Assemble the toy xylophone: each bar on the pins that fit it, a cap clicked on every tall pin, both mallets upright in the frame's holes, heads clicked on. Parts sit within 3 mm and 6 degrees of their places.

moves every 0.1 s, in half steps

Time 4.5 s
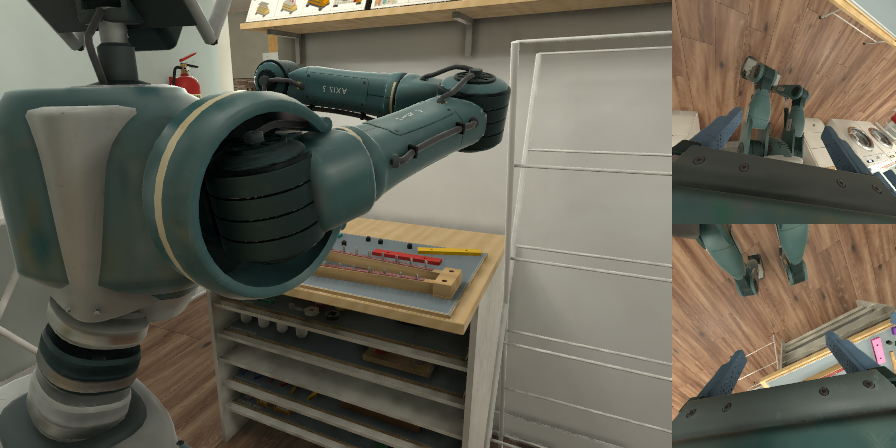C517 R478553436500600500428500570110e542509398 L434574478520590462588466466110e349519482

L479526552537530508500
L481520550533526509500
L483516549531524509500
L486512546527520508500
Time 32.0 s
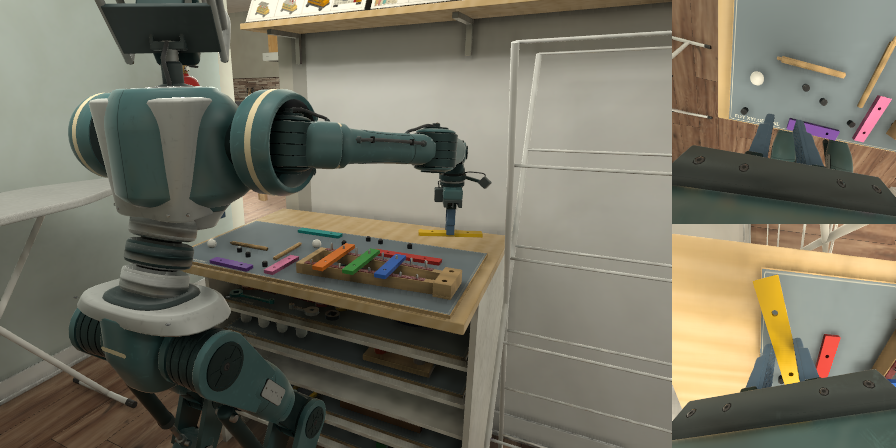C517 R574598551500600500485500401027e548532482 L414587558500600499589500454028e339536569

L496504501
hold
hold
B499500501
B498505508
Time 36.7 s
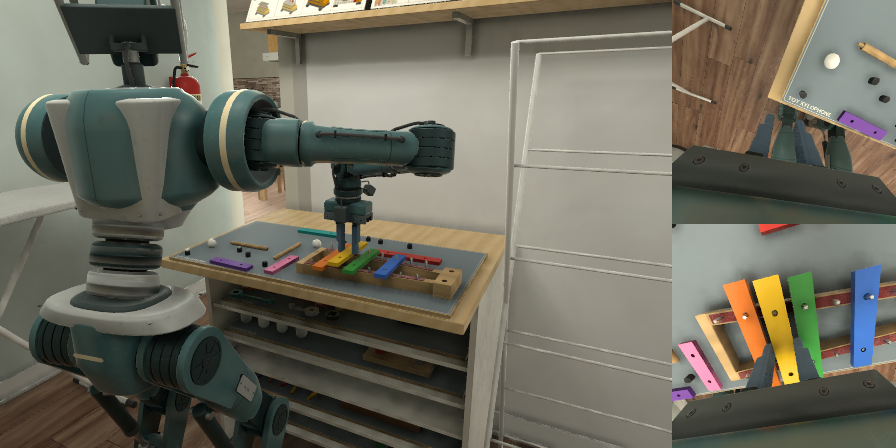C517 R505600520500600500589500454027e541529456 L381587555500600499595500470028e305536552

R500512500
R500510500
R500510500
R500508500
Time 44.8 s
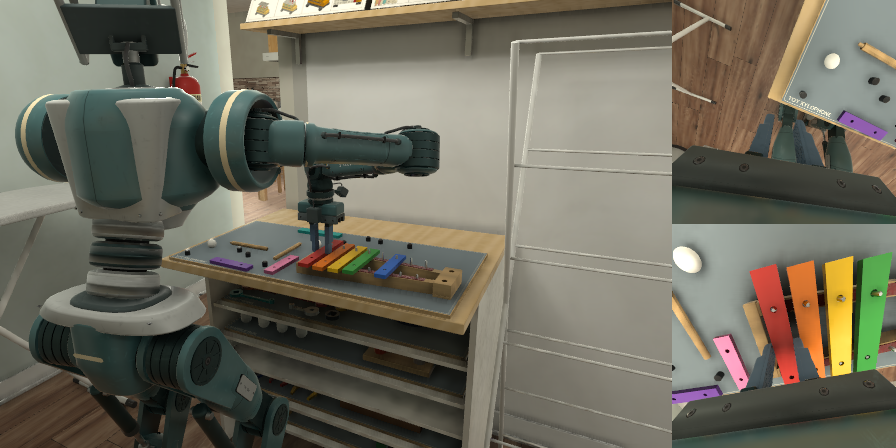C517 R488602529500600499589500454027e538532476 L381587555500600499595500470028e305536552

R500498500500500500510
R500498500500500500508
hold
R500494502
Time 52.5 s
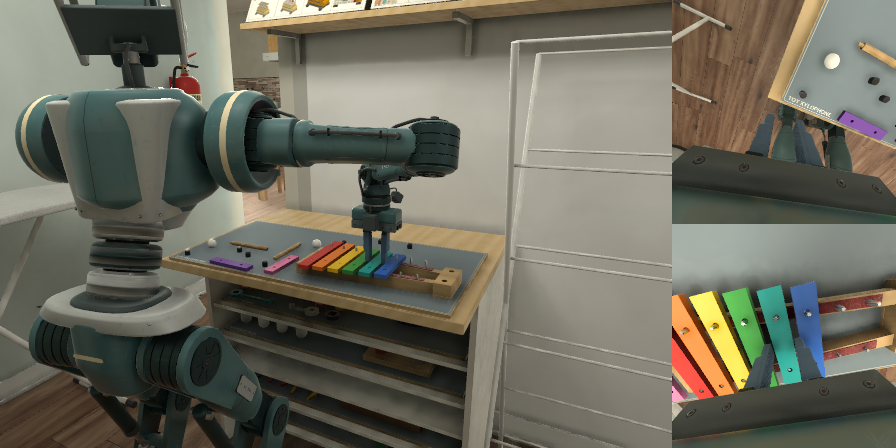C517 R522602511500600499589499455035e539526442 L381587555500600499595500470028e305536552

hold
hold
R500496500
R498484500
R489474505500500500505
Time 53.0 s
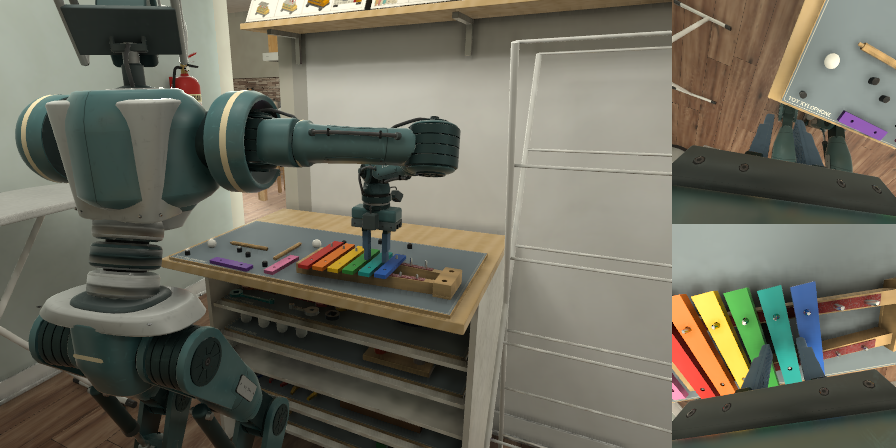C517 R521601511500600499589500455035e539526441 L381587555500600499595500470028e305536552

R464470513
R434474524
R404482537500502500500e513504575
R386492541
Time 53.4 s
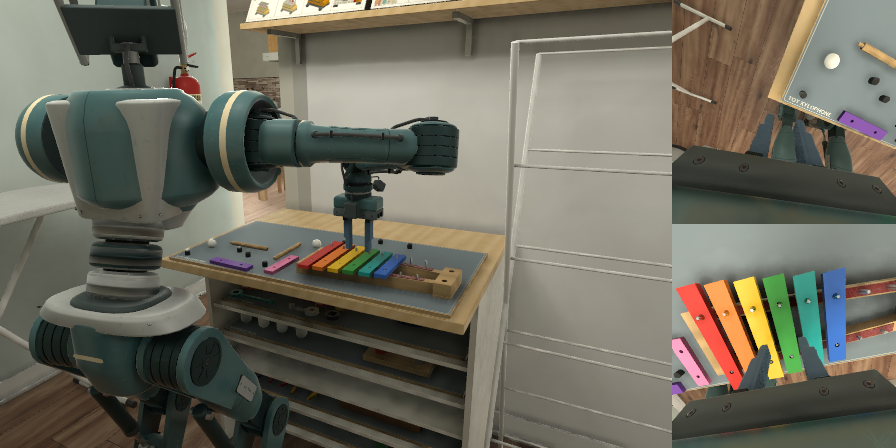C517 R508595516500600499589499454040e540527450 L381587555500600500595500470028e305536552

R377500545
R373508544500502502500
R377512543
R380516542e460522637
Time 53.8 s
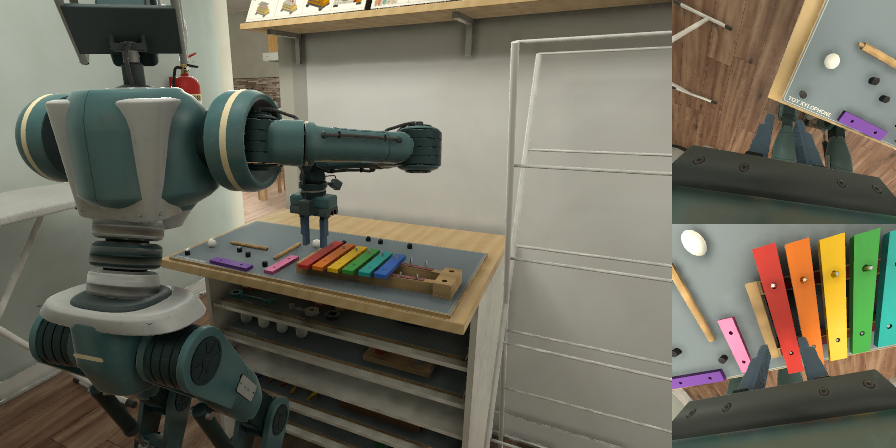C517 R480597526500600499588500453040e538532478 L381587555500600499595500470028e305536552

R396520539500502500500
R419522529
R451520518
R475518508
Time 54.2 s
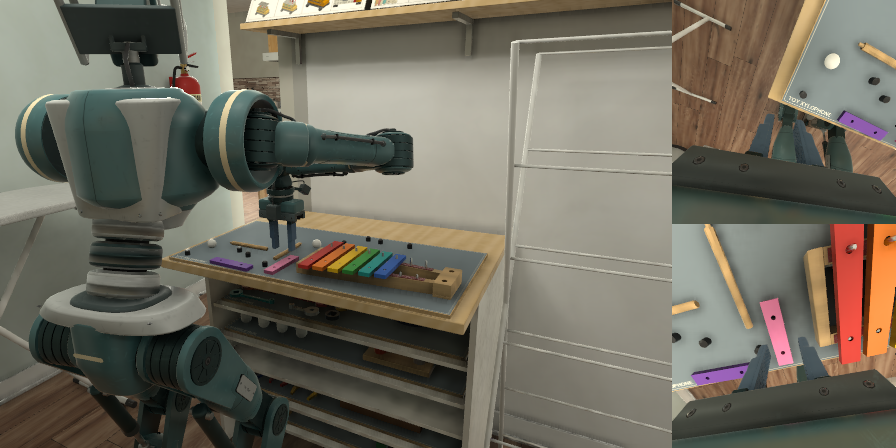C517 R462601532500600499588499452040e529536498 L381587555500600499595500470028e305536552

R491510504
hold
hold
hold
hold
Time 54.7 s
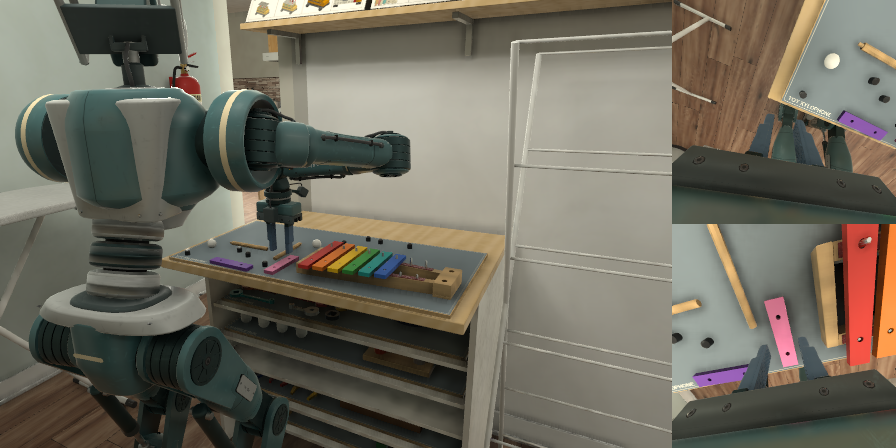C517 R461602532500600500588500452040e528537499 L381587555500600499595500470028e305536552

R500508500
R500518500
R500530500
R500536500
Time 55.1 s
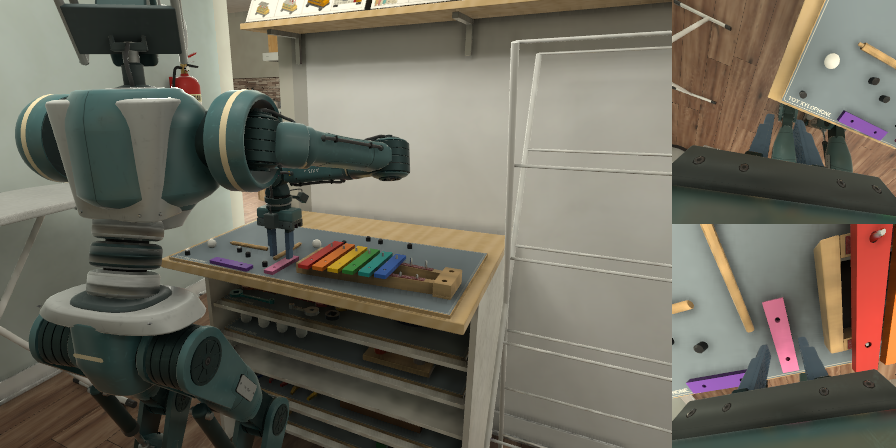C517 R461607532500600499588500452040e527539499 L381587555500600499595500470028e305536552

R498530500
R500522500502500500478
hold
hold
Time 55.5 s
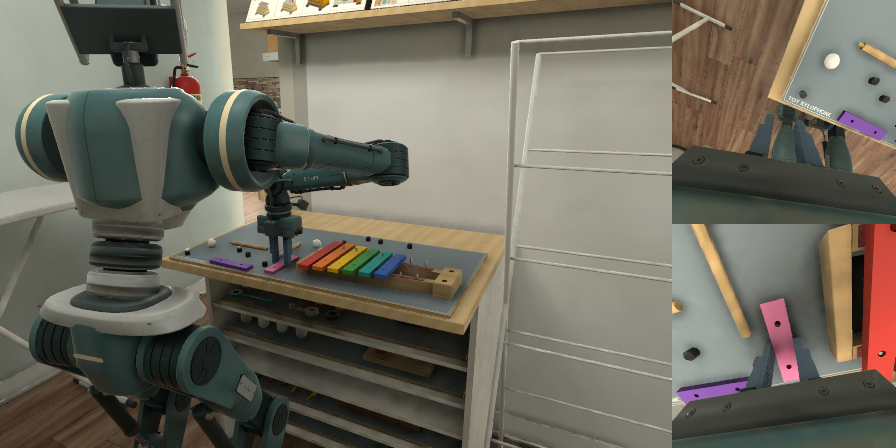C517 R461611532500600500588500452027e527542499 L381587555500600499595500470028e305536552

R500500502
R500498502
R500490500
R501478498
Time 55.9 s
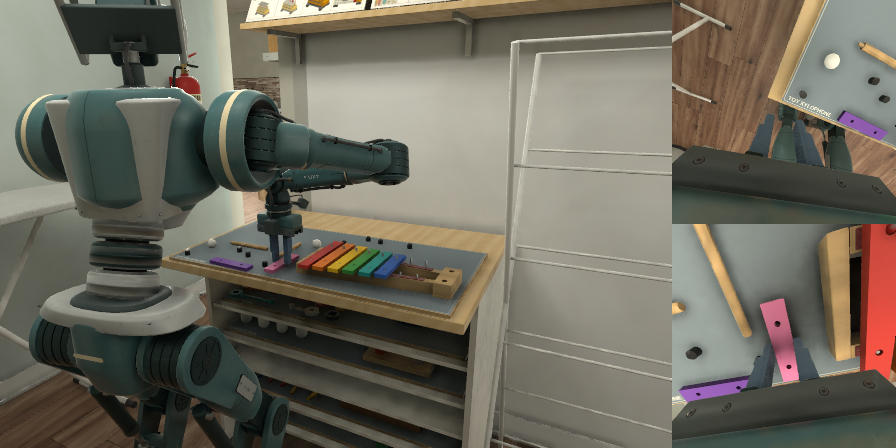C517 R461610532500600500588500452027e527541499 L381587555500600499595500470028e305536552

R515460492
R536446486
R564446475
R588454465498500500500
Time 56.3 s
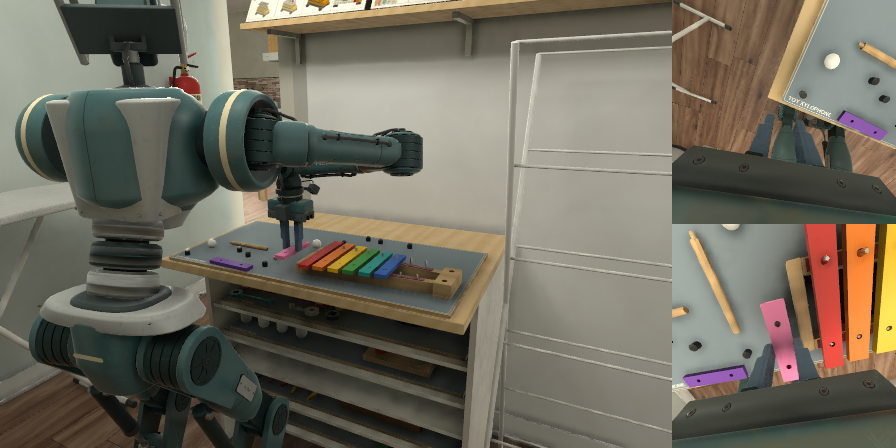C517 R472599528500600500588500452027e533535491 L381587555500600499595500470028e305536552

R601462458e544462381
R605472455e534462373
R608480454500498500500
R609486456
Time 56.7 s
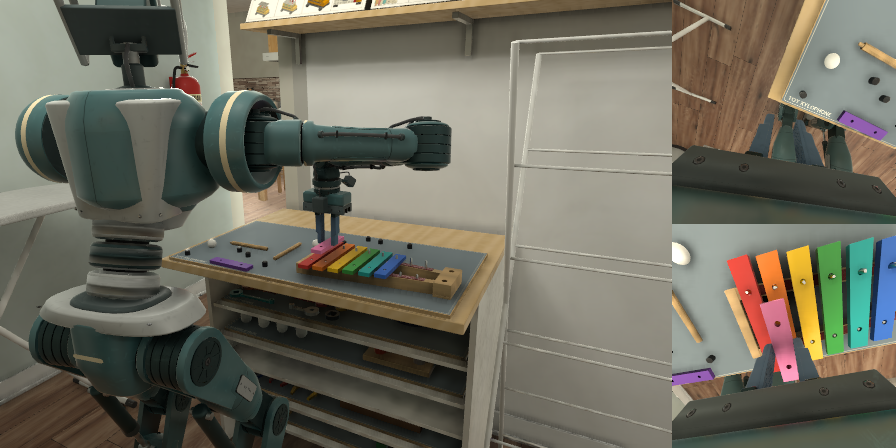C517 R495593519499600500588501453027e541528463 L381587555500600499595500470028e305536552

R613490455
R611494456
R611498456
R612502453
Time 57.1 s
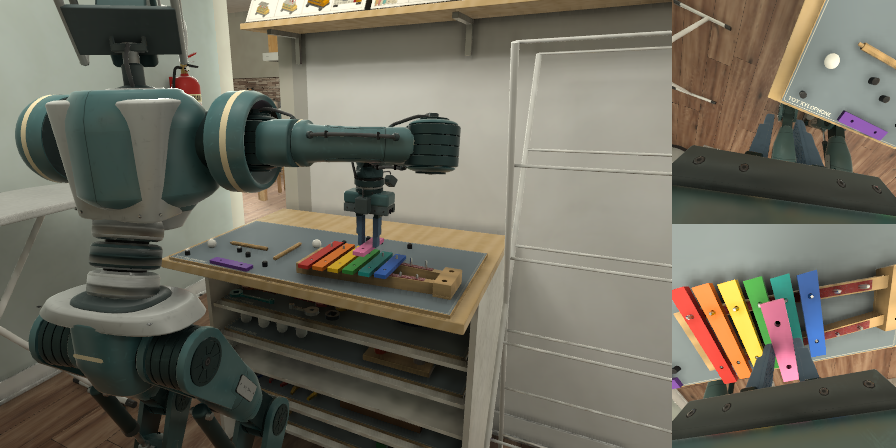C517 R520592509499600500588501453027e538525439 L381587555500600499595500470028e305536552

R612504453
R605506457
R590510463500498498500
R573514471
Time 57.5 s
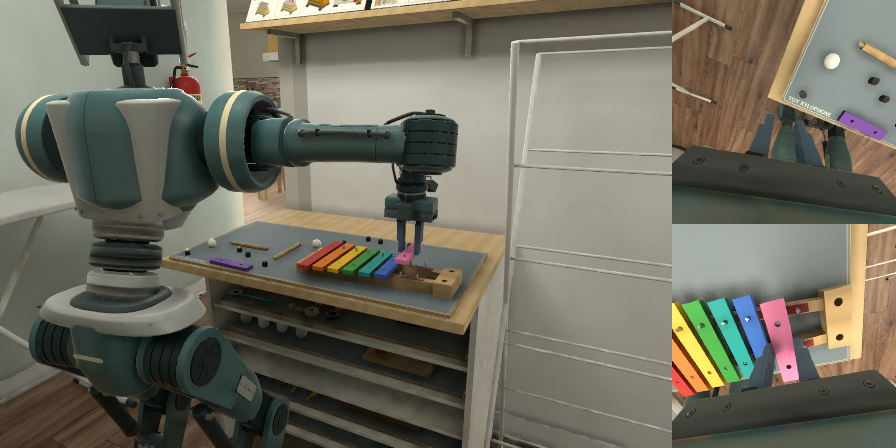C517 R542594500499600500589501454027e534523428 L381587555500600499595500470028e305536552

R547514481
R526514488
R511508495
hold
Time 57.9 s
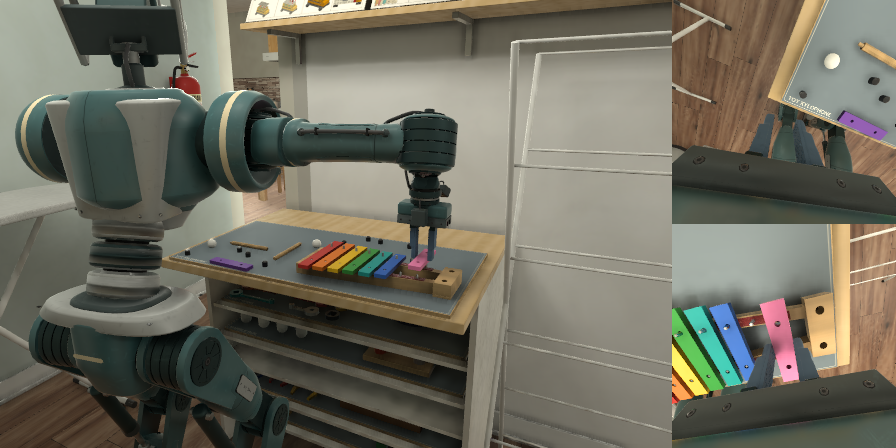C517 R547596498500600500589500454027e534522426 L381587555500600499595500470028e305536552

hold
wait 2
R498502500
R498508500
R498512499
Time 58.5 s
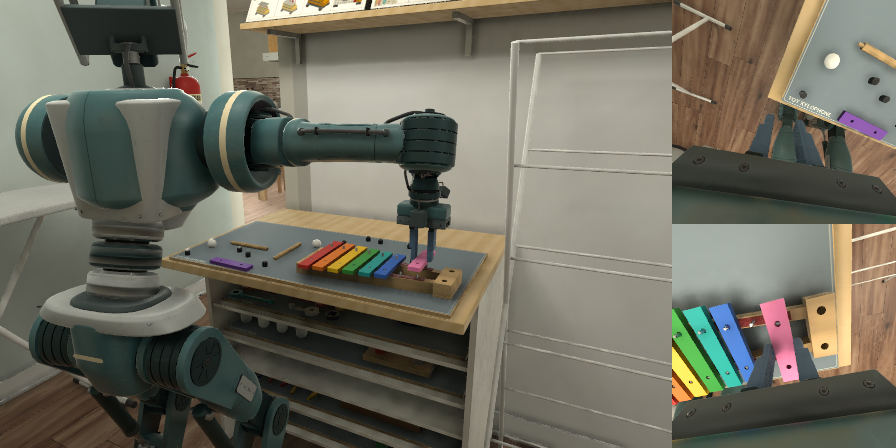C517 R547597498500600500589500454027e534522427 L381587555500600499595500470028e305536552

R498512499
R498510500
R498510500
R500512500
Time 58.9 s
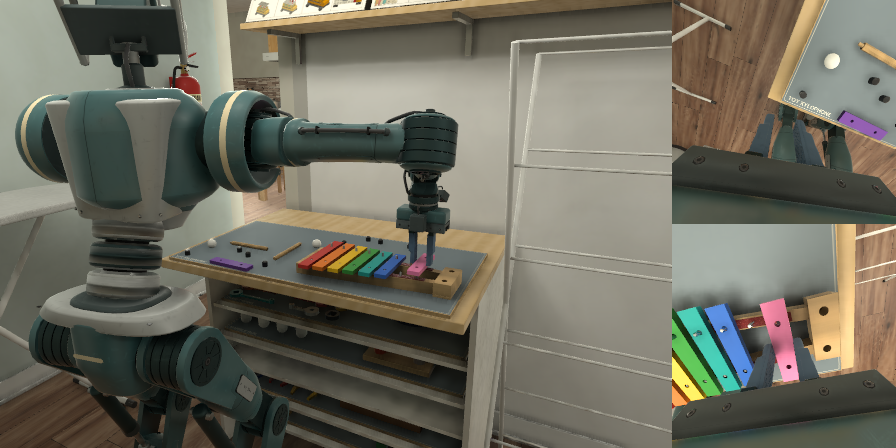C517 R546599498500600500589500453027e534522427 L381587555500600499595500470028e305536552

R500512500
R500510500
R500510500
R500512500
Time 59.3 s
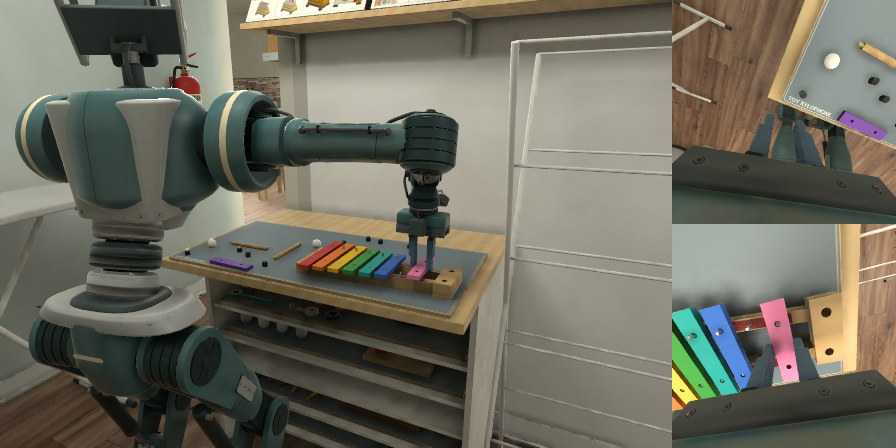C517 R546602498500600500589500454027e534523428 L381587555500600499595500470028e305536552

R500512500
R500508500
hold
hold
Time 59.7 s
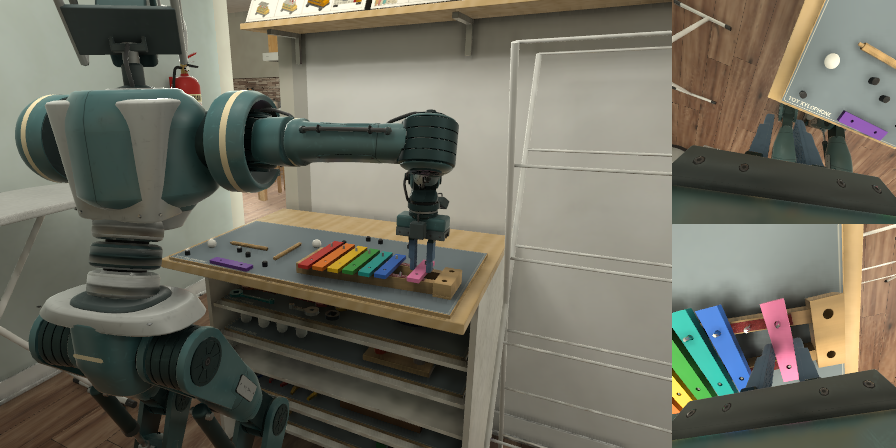C517 R546603498500600500589500454027e535523428 L381587555500600499595500470028e305536552

R500500500500500500510
R500500500500500500508
hold
hold
R500498500
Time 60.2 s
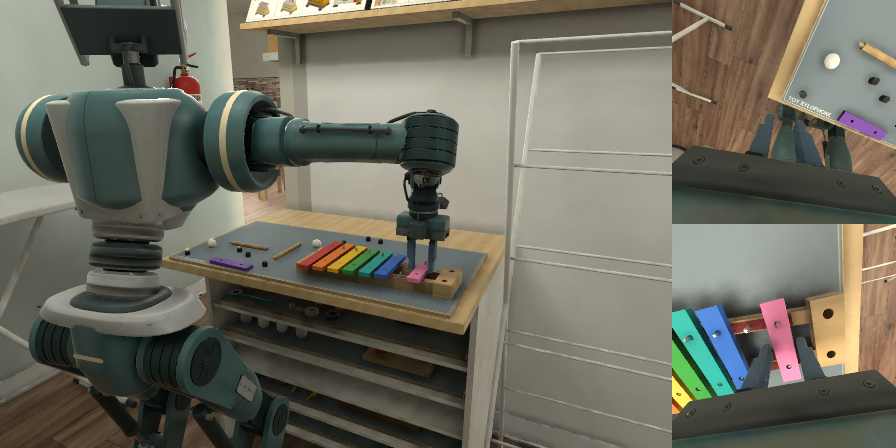C517 R546603498500600500589500454035e535523428 L381587555500600499595500470028e305536552

R498488500
R490478502500498500505
R469474509500490500500
R445476519500480500500
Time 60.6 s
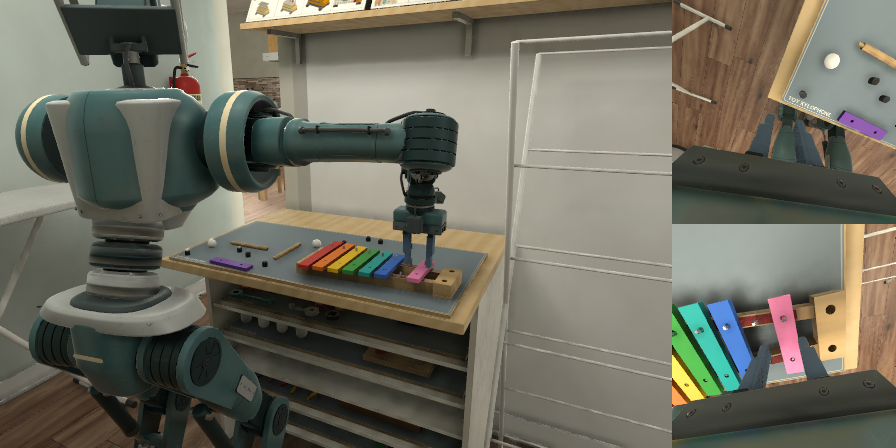C517 R543599499500600500590500457040e534522428 L381587555500600499595500470028e305536552

R420480527500470500500
R399486532500462500500
R387492537500458500500
R381494538500456502500
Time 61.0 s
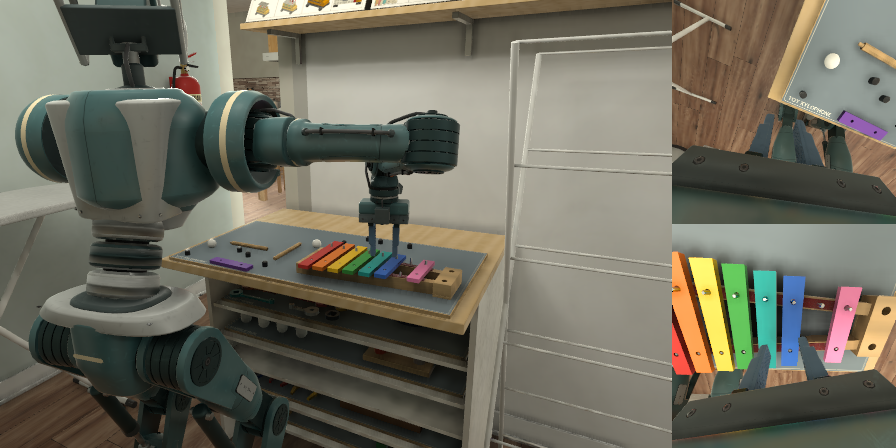C517 R522596506501600500598499483040e537524434 L381587555500600499595500470028e305536552

R381496538499456502500
R381500538498458500500e521514598 Le500500500
R383502537500458500500
R381500538500456502500
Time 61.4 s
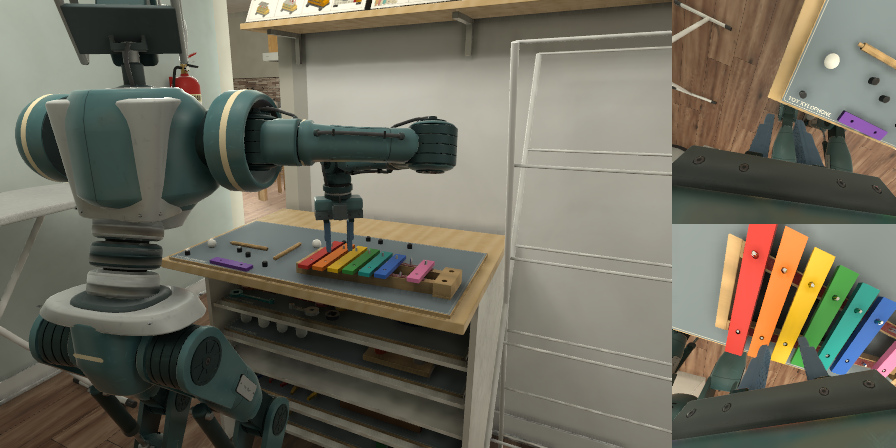C517 R496595514501600500599499516040e541527455 L381587555500600500595500470028e305536552

R381504536500456502500
R381504538500456502500e476520643
R381506538500456502500e460518645
R381506538500456500500e441518645
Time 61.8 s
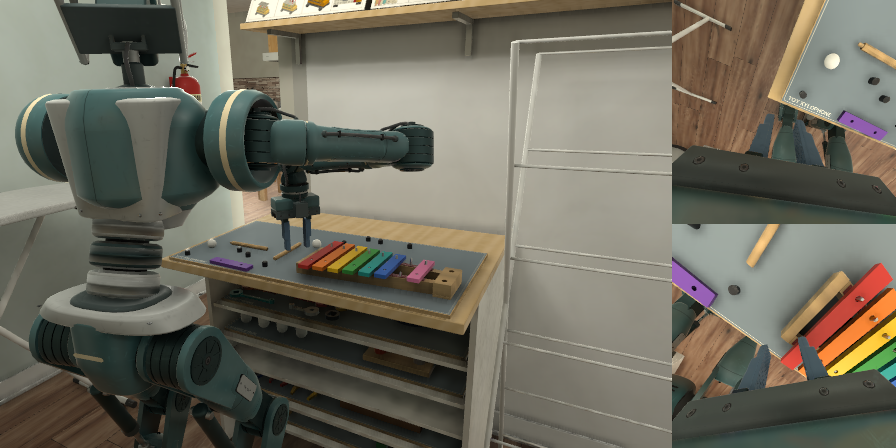C517 R470596522500600500588500548040e535532486 L381587555500600500595500470028e305536552

R381508536500456500500e427518636
R381510538500456502500
R385512537500458502500
R393512533500462502500
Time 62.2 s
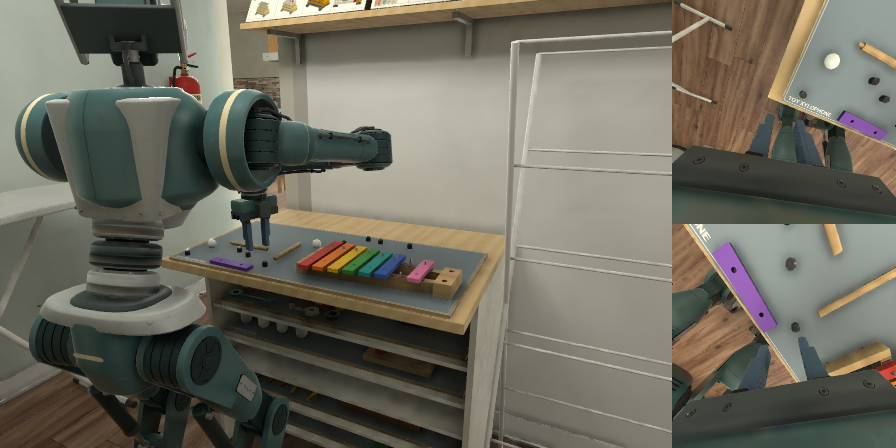C517 R444599530501600499567500574040e516536514 L381587555500600500595500470028e305536552

R410514529500468502500
R429514523500474502500
R456514514500484502500
R478512509502492501500
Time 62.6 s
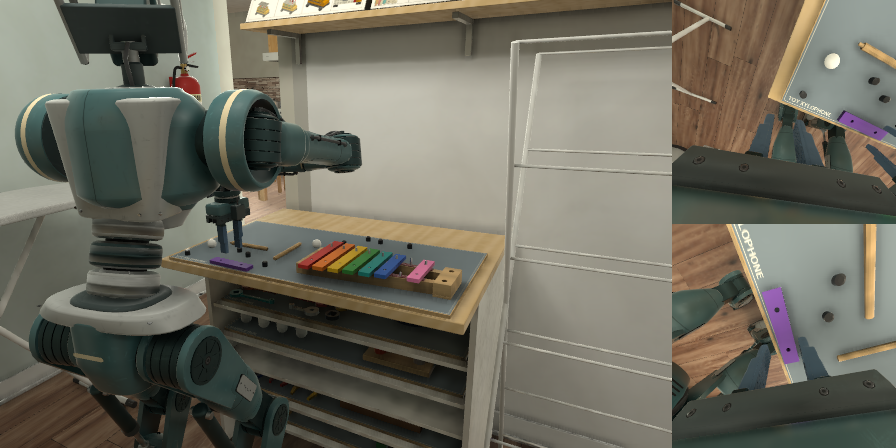C517 R428602534500600499552501586040e502539524 L381587555500600499595500470028e305536552

R491508504502496501500
hold
R500500500500500500500
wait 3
R502508501
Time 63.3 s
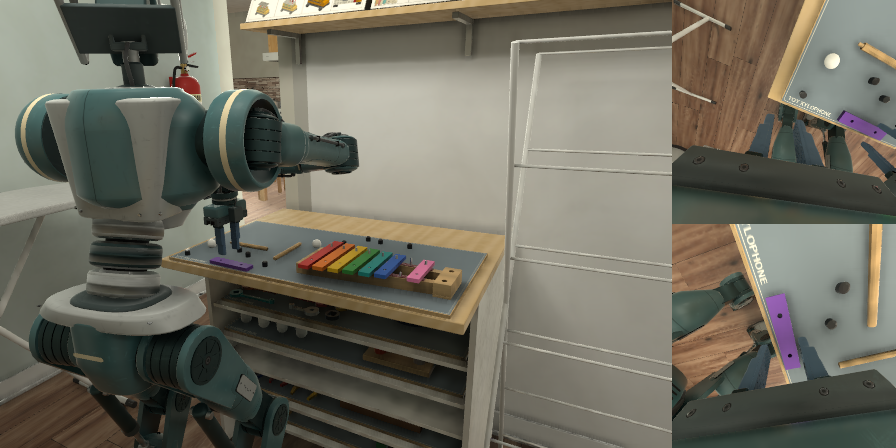C517 R426603535500600500550500587040e501540525 L381587555500600499595500470028e305536552

R502518501
R502528501
R502534501
R500530502
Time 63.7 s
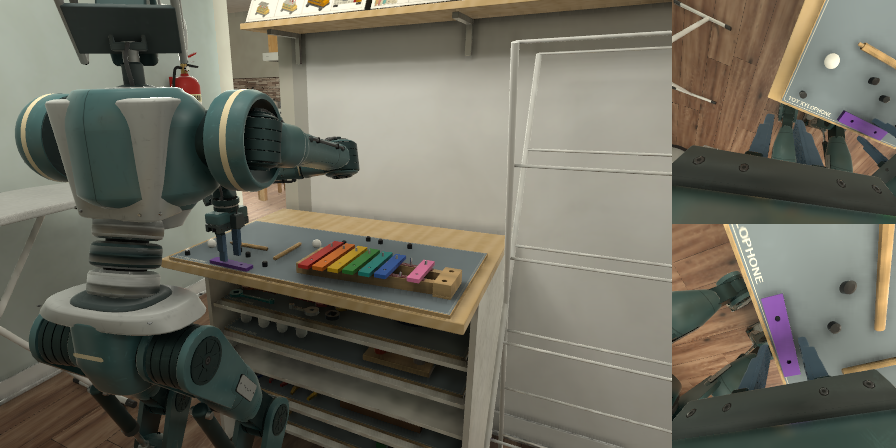C517 R427608535500600500550500586040e501543524 L381587555500600499595500470028e305536552

R500520500500500498478
R500510500
R500504500500500500500
hold
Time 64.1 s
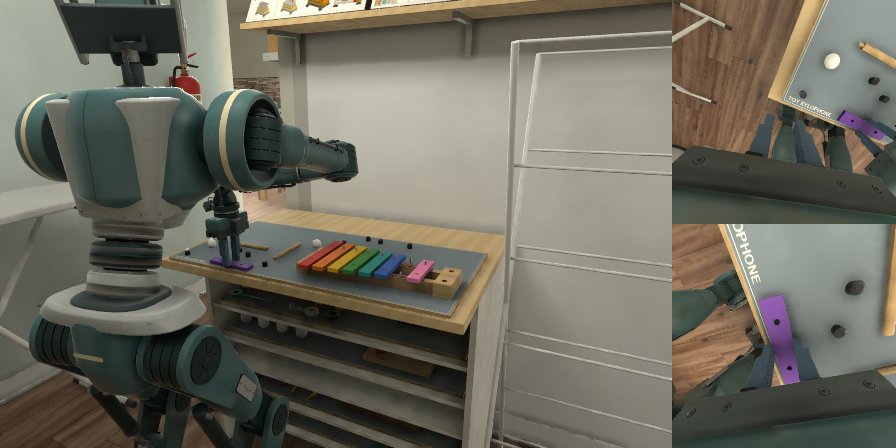C517 R427611535501600500550500587027e500544524 L381587555500600499595500470028e305536552

R500498500
R502488500
R506476499500502500500
R527468492500510500500
